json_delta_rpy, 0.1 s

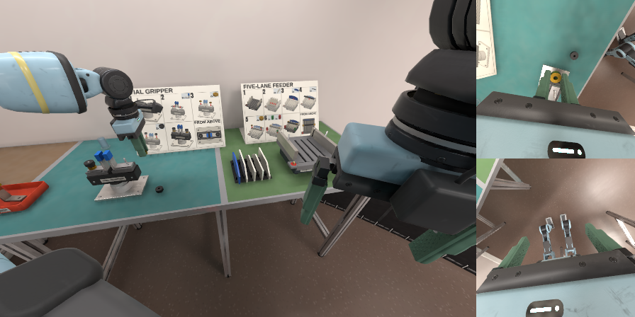R 360 -67 1085, 0 0 -100, 0 -100 0, 110. L 500 490 968, 1 0 -100, -81 -59 0, 20. Base. Camera 213 32 1269, 74 30 -61, 37 -93 0

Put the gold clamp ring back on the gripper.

{"left": {"position": {"x": -12.5, "y": 12.1, "z": 5.9}, "rotation": {"roll": -0.4, "pitch": 0.1, "yaw": 0.7}, "grip": 0.00}}
